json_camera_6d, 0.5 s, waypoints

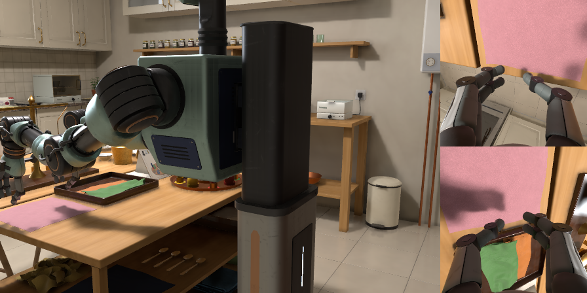R -540 121 1467, -32 88 34, -78 -45 43, 30, tips 0 -24 146, 12 23 146, -12 23 147. L -648 152 1305, -28 88 39, 78 45 -44, 30, tips 0 24 145, 12 -23 147, -12 -23 147. Base. Camera 1226, 0 -98 -18
{"right": {"position": [-0.540, 0.121, 1.467], "rotation": [-0.538, 0.125, -0.833, -0.778, -0.454, 0.435], "gripper": 0.030, "thumb": [0.000, -0.024, 0.146], "index": [0.012, 0.023, 0.146], "middle": [-0.012, 0.023, 0.147]}, "left": {"position": [-0.648, 0.152, 1.305], "rotation": [0.561, -0.178, 0.809, 0.779, 0.445, -0.442], "gripper": 0.030, "thumb": [0.000, 0.024, 0.145], "index": [0.012, -0.023, 0.147], "middle": [-0.012, -0.023, 0.147]}, "base": [0.000, 0.000, 0.000]}

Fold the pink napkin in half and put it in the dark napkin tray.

{"right": {"position": [-0.539, 0.121, 1.469], "rotation": [-0.538, 0.120, -0.834, -0.777, -0.454, 0.436], "gripper": 0.030, "thumb": [0.000, -0.024, 0.146], "index": [0.012, 0.024, 0.146], "middle": [-0.012, 0.023, 0.147]}, "left": {"position": [-0.647, 0.152, 1.307], "rotation": [0.561, -0.173, 0.810, 0.778, 0.446, -0.443], "gripper": 0.030, "thumb": [0.000, 0.025, 0.146], "index": [0.012, -0.023, 0.147], "middle": [-0.012, -0.023, 0.147]}, "base": [0.000, -0.002, 0.000]}
